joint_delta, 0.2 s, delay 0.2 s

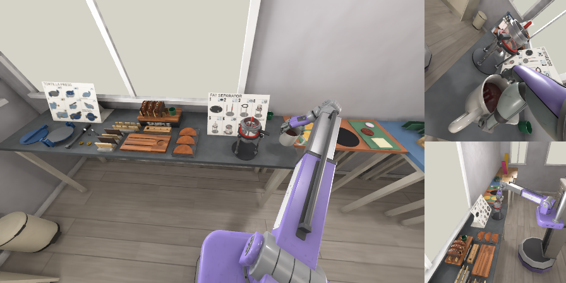R joints 29 96 232 35 -102 -109, 690 -242 165, 11 -5 -99, 11 99 -3, 92, tips 15 -6 122, 21 103 119, 4 98 123, -13 94 120, -28 94 102. Torso joints 662. Base. Head 5 48. Camera 36 176 780, 67 6 -74, 9 -100 0

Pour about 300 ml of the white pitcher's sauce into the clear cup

R490543462525572493485t501541499i498478504m501484499r500497500l500500500 B500500500
